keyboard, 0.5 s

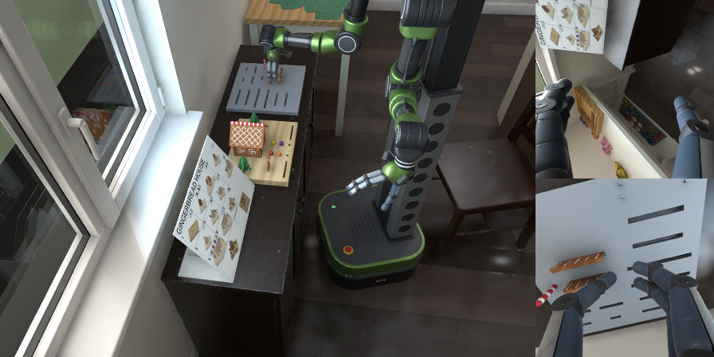R -36 1260 1704, -2 100 -7, -28 -8 -96, 21, tips 0 -19 145, 12 18 147, -12 18 147. L 246 1070 825, -65 73 -21, 74 67 4, 126, tips 0 75 145, 12 -74 147, -12 -74 147. Base. Camera 2161, -4 76 65, 100 5 0

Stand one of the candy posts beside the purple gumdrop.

R> a7 r5 w113 k1 e15 j1
